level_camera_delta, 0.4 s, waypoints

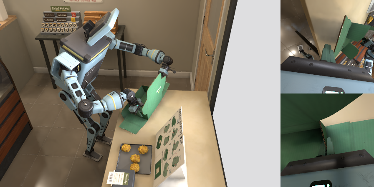R -20 1223 1317, 39 92 -3, -44 16 -88, 2. L 140 1197 1677, -34 72 -61, -35 -70 -62, 0. Base. Camera 1259, -1 61 79, 100 2 0

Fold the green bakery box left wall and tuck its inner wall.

R501508503487500510498 L497492493500500500501 B500500500
